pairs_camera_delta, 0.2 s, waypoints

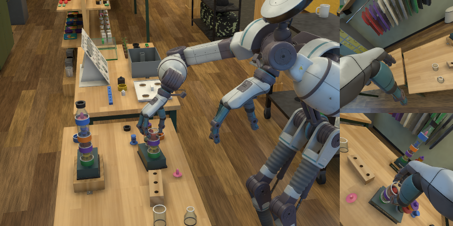R -76 83 1926, 2 90 44, -88 22 -42, 43, tips 22 25 153, 34 88 155, 8 88 154. L 194 51 1267, 0 89 45, 90 -20 39, 119, tips 22 14 152, 30 -130 154, 6 -130 154. Base. Camera 1123, -1 -89 -45

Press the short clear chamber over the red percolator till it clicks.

R: position x=+0 y=+2 z=+1 grip=-15 thumb thumb_x=+1 thumb_y=+12 thumb_z=-2 index index_x=-1 index_y=-7 index_z=-1 middle middle_x=+0 middle_y=-5 middle_z=-2 | L: position x=+0 y=+0 z=+0 | base forward=+0 left=+0 turn_left=+0.0
